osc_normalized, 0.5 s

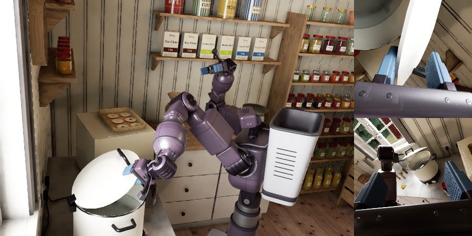R 414 -98 1597, 35 93 -7, 85 -35 -40, 94. L 389 660 1309, 83 -6 -55, 52 42 74, 47. Camera -197 1573 1999, 39 -84 -37, -88 -46 11

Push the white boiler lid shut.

[0.000, 0.000, 0.000, 0.000, 0.000, 0.000, -1.00, -0.119, -0.167, -0.490, 0.380, 0.238, -0.138, 0.00]
